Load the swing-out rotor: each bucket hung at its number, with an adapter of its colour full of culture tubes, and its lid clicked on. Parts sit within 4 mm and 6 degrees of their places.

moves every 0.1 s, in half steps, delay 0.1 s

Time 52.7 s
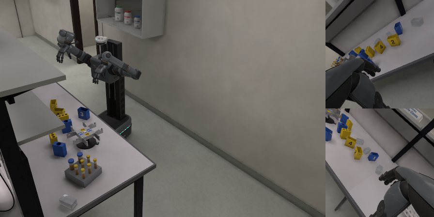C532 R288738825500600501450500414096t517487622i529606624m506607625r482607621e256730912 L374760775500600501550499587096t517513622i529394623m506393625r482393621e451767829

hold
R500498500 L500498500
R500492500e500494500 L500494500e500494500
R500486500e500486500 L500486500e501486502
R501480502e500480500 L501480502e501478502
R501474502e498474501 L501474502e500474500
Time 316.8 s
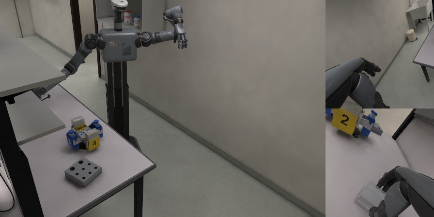C532 R287796659501600499529499404043t517516624i526575625m506575625r487540567e323726754 L535645700500600501468499595096t517513622i529394623m506393625r482393621e545652793

R501506502t500510498i500495499m500495498r500500499
Rt501521496i499489498m500488497r500500497
Rt502529493i499485497m500486496
Rr500500497
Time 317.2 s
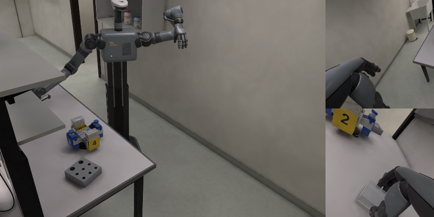C532 R288797659500600499529499404040t517517624i526574625m506574624r487540564e323727754 L535645700500600501468499595096t517513622i529394623m506393625r482393621e545652793

Rt503530492i499484496m500485495r500500497
R498500501t503528493i499485497m500485496r500500497
R498486501500502500500t503526494i499486497m500486496r500500497
R500462500t502525494i499487497m500487496r500500497e501502516
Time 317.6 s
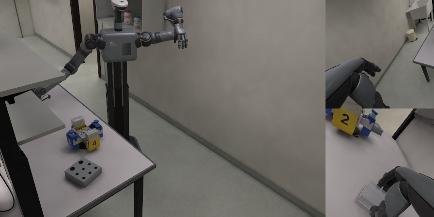C532 R287796659500600499529499404040t517517624i526574625m506573624r487540561e323727755 L535646700500600501468499595096t517513622i529394623m506393625r482393621e545652793

R503430497500508500500t502523495i499488498m500488497e499500525
R508406493500516500500t502521496i499489498m500489497r500501498e497498530
R519390486500522500500t502520496e499498523
R533390477500528500500t502519496i499490498m500490497r500501499
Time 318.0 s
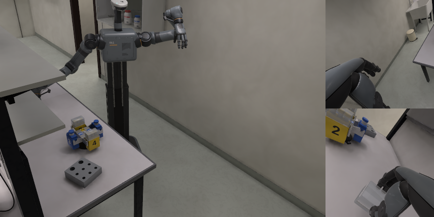C532 R290777657500600499518499402040t517517624i526574625m506574625r487541558e323727760 L535645700500600501468499595096t517513622i529394623m506393625r482393621e545652793

R549398462500532500500t502518496r500501499
R562412451502534499500t502518497r500501499
R575432439502536499500t502520496r500501499
R586450432502536499500t502522496i499489498m500489497
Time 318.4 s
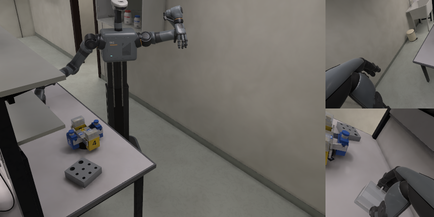C532 R303757647500600499492499400041t517517623i526574625m506573625r486542557e326729755 L535645700500600501468499595096t517513622i529394623m506393625r482393621e545652793

R593466427500538500500t502523496
R596480426500540500500
R596492426500540500500
R596498426500538500500
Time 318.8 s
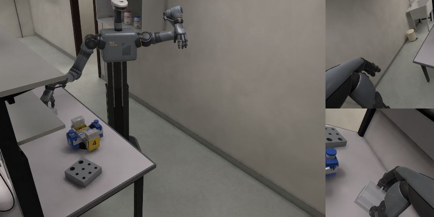C532 R324752631500600499463500407040t517517624i526574625m506573625r486543556e337733739 L535645700500600501468499595096t517513622i529394623m506393625r482393621e545652793

R598500426500536500500t502521496
R598500426500534500500
R597502428500532500500
R597504428498530501500
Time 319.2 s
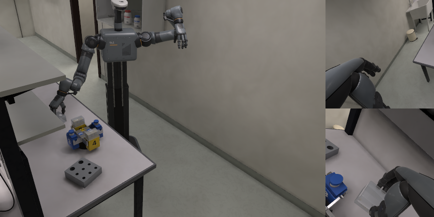C532 R345752615500600500440500420040t517517624i526574625m506573625r486543556e353730721 L535645700500600501468499595096t517513622i529394623m506393625r482393621e545652793

R590506432498526501500
R580510442500520500500
R557512459500512500500
R532514475498506501500
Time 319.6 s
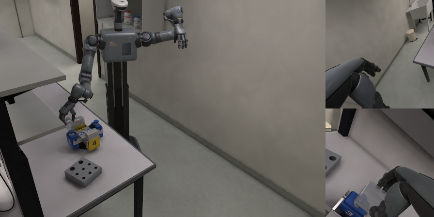C532 R362754602500600500428500430040t517517624i526574625m506573625r486543556e366723707 L536646700500600501468499595096t517513622i529394623m506393625r482393621e545652793

R512510490
hold
R499498503499500498500
hold
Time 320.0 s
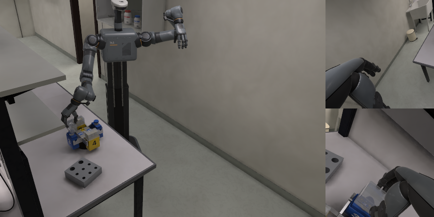C532 R364756600500600499427499431040t517517624i526574625m506573625r486543556e367722706 L535645700500600501468499595096t517513622i529394623m506393625r482393621e545652793

R500500500
R497504497500496500500
R492508496498494501500
R494520500
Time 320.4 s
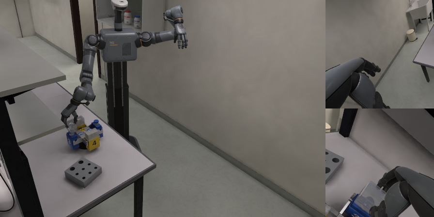C532 R363757600500600498429499430040t517517624i526574625m506573625r486543556e366722707 L535646700500600501468499595096t517513622i529394623m506393625r482393621e545652793

R496530501500498500500
R499536503
R502536499
R502532499
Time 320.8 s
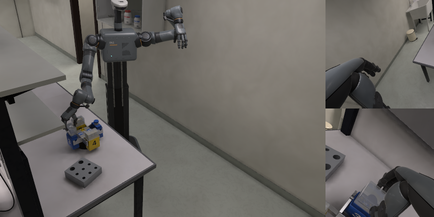C532 R363764600500600499430499429040t517517624i526574625m506573625r486543556e366723707 L535645700500600501468499595096t517513622i529394623m506393625r482393621e545652793

R500522500
R501518502
R501512502
R498506501
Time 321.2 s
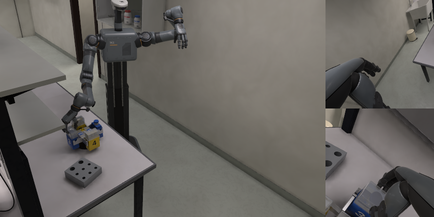C532 R363768600500600498430499429040t517517624i526574625m506573625r486543556e367723708 L535645700500600501468499595096t517513622i529394623m506393625r482393621e545652793

R500502500
Rt503520496i499490498m500490497
hold
R498500501
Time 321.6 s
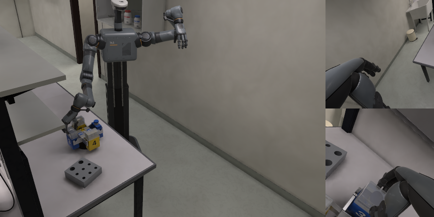C532 R363769600500600498430499429040t518517624i526574625m506573625r486543556e367723708 L535646700500600501468499595096t517513622i529394623m506393625r482393621e545652793

R498508501
R500516500t502521496i499489498
R501524502
R498532501t502524495i499488498m500489497
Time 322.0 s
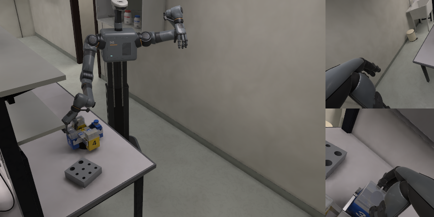C532 R363769600500600497430498429040t518517624i526574625m506573624r486543556e367723708 L535645701500600501468499595096t517513622i529394623m506393625r482393621e545652793

R498536501
R498538501t501524495i499487498m500488497
Rt501525495
R498538501
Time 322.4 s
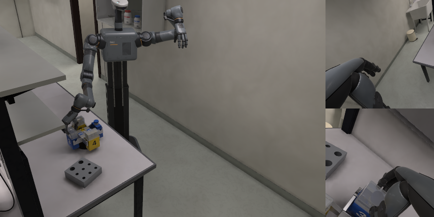C532 R363769600500600496430497429040t517517623i526573625m506573624r486543556e367723707 L535645702500600501468499595096t517513622i529394623m506393625r482393621e545652793

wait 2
R498524501i499487497
R498510501
R498502501
R498494501
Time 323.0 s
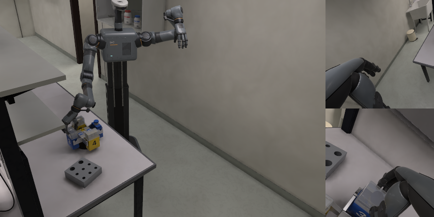C532 R363769600500600498429498429040t517516624i526573625m506573624r486543556e367723708 L535646700500600501468499595096t517513622i529394623m506393625r482393621e545652793

R501488502t502524495i499488498
R501484502t501523495i499489498m500489497
R501484502t501522496
Rt501521496i499489498m500489497
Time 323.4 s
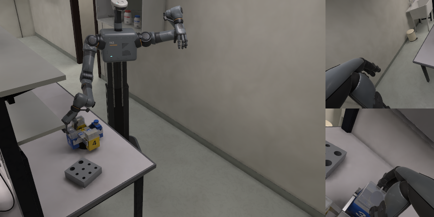C532 R363768600500600499429499429040t517516624i526574625m506573625r486543556e367723708 L535645700500600501468499595096t517513622i529394623m506393625r482393621e545652793

Rt501520496m500490497
Ri499490498
hold
R501498502t501514498i499493499m500493498
R501506502t500504500i500498500m500498500
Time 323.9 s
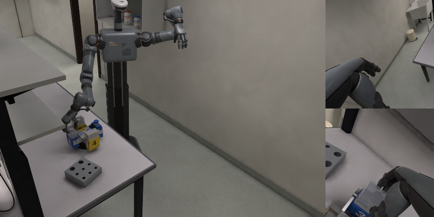C532 R363767600500600498430499429041t517516624i526574625m506573625r486543556e367723708 L535645700500600501468499595096t517513622i529394623m506393625r482393621e545652793

R501512502t500499500i500501500m500501500
R503508501t500499500i500501500m500501500
R501500502t500499500i500502500m500502500
Rt500498500i500502500m500502500
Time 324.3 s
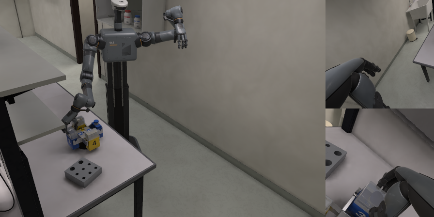C532 R363769600500600498430499429045t517514624i526576625m506575625r486543556e367723708 L535645700500600501468499595096t517513622i529394623m506393625r482393621e545652793

R500494500t500495500i501507500m500508500r500499502
R500478500t500491500i501511500m500512500r500499505
R495462504t500489500i501513500m500513500r500498506
R479456519500506500500t500493500r500498506
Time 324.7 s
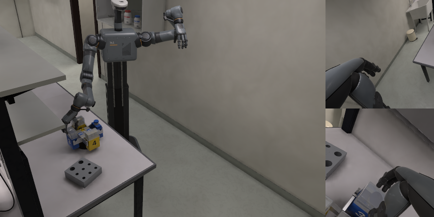C532 R363765600500600498430499429061t517507624i527585625m506585625r487541560e366723708 L535646700500600501468499595096t517513622i529394623m506393625r482393621e545652793

R457456538500512500500r500499505
R433468561500518500500
R414482575502526499500
R406490583502532499500r500500501
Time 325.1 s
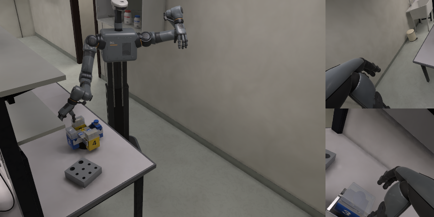C532 R352757610500600498422498437072t517502624i528591625m506591625r487540566e361729716 L535646700500600501468499595096t517513622i529394623m506393625r482393621e545652793

R405494584502534499500e464526553
R406498583502536499500
R406498583503540501500
R407500585503542501500
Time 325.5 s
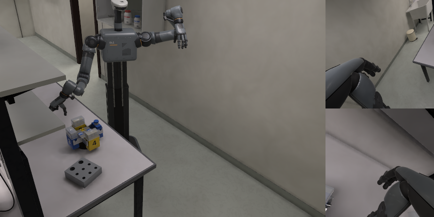C532 R331756628500600498409499460072t517502624i528591625m506591625r487540566e354734727 L535645700500600501468499595096t517513622i529394623m506393625r482393621e545652793

R406502583502544499500
R405502584502546499500
R405502584502546499500
R406506583502544499500e478502530
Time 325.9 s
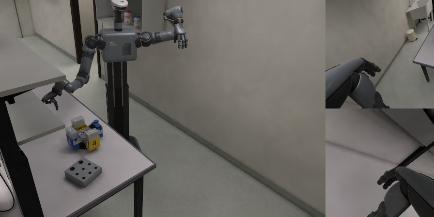C532 R310756647500600498400500492072t517502624i528591625m506591625r487540566e351736735 L535645700500600501468499595096t517513622i529394623m506393625r482393621e545652793

R406508583503544501500e475500529
R406512583501544502500e478502524
R408520583500542500500e482502522
R412530582502540499500e481498520
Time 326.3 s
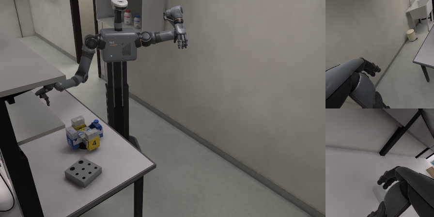C532 R290758665500600498403500525072t517502624i528591625m506591625r487540566e346737740 L535646700500600501468499595096t517513622i529394623m506393625r482393621e545652793

R414540579503538501500
R420556573501536502500
R430572564500532500500
R448584548500526500500
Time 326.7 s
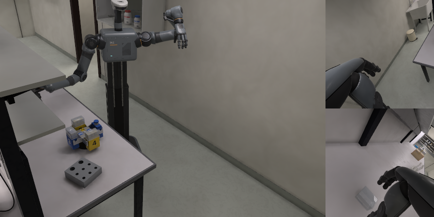C532 R270771684500600499416501554072t517502624i528591625m506591625r487540566e343736744 L535645700500600501468499595096t517513622i529394623m506393625r482393621e545652793

R466586532501520502500
R484568515501514502500
R497544503501508502500
R502520499
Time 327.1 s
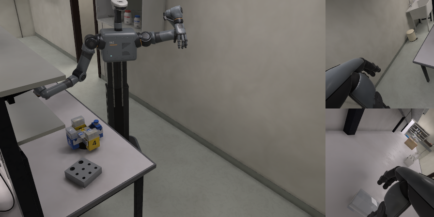C532 R264785688500600499422500563072t517502624i528591625m506591625r487540566e342735742 L535645700500600501468499595096t517513622i529394623m506393625r482393621e545652793

hold
hold
hold
R502516499499500498500t500502500i500498500m500497500
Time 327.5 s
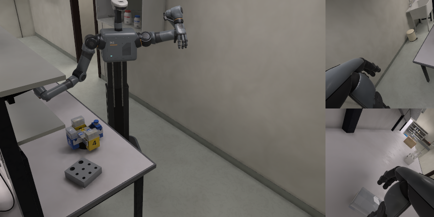C532 R265786688499600499423500563072t517502624i528591625m506591625r487540566e342736742 L535645700500600501468499595096t517513622i529394623m506393625r482393621e545652793

R506532498t500508500i499493500m500491500
R506542498t500511500i499490500m500488500
R502544499t500510500i499490500m500488500
R500534500t500509500i499489500m500489500
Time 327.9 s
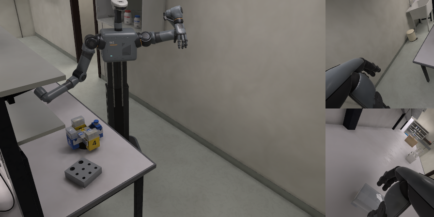C532 R266793688500600499423501563054t517511624i527583625m506580625r487540566e343735741 L535645700500600501468499595096t517513622i529394623m506393625r482393621e545652793

R500520500t500509500i499490500m500494500
R501508502t500503500i499494500m500498500
R501504502t500503499i500498499m500496498
Rt501515497i499493498m500490497r500501498
